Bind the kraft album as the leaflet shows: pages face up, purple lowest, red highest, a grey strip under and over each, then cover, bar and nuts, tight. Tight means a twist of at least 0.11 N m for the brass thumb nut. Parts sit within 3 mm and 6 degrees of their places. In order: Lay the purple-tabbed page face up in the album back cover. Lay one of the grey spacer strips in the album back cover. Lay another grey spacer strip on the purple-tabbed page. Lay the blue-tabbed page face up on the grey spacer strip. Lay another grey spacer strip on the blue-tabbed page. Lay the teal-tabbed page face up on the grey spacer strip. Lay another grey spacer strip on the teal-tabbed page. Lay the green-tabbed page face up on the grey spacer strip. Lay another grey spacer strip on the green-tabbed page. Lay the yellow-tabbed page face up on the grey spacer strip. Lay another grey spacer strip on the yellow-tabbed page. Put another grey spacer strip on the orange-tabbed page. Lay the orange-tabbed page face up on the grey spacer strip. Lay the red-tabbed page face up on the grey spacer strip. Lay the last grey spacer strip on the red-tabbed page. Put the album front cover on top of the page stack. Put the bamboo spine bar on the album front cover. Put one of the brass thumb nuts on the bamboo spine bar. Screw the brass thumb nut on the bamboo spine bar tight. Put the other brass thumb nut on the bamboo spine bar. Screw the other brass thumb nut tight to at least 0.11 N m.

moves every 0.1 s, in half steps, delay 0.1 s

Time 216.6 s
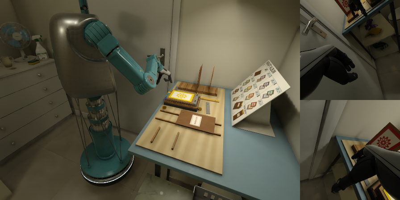C531 R525619512496599512596500527067t522493625i515606623m506543579e490582427 L458617559500600500400500500015t515468624i521438625m504438626e367574586

hold
hold
hold
Rt500506501i500492502
Rt500512501i500487502
Rt500514500i500484497
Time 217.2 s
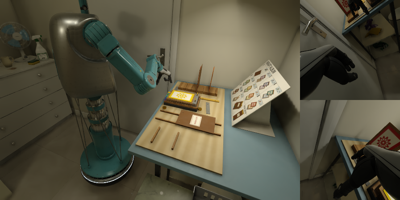C531 R525619512496599512596500527065t515492624i515601625m506544574e490582427 L458617559500600500400500500015t515468624i521438625m504438626e367574586

Rt500512496i500488494
Rt500511490i500489486
Rt501512484i501489486
Rt500509487i501490490
Rt500511492i501490496
